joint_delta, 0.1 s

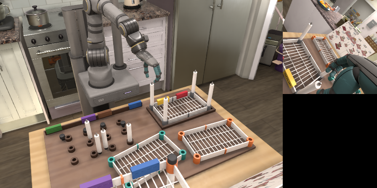R joints 20 -10 30 111 14 40 -12, 458 120 181, 2 2 -100, 96 29 3, 40, tips 13 13 105, 20 66 106, 5 65 105. Torso joints 473. Base. Camera 1175 -249 663, -75 33 -57, 43 90 -3

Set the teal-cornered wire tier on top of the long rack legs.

R500503503499496499504501t500500500i500500500m500500500 B504507500
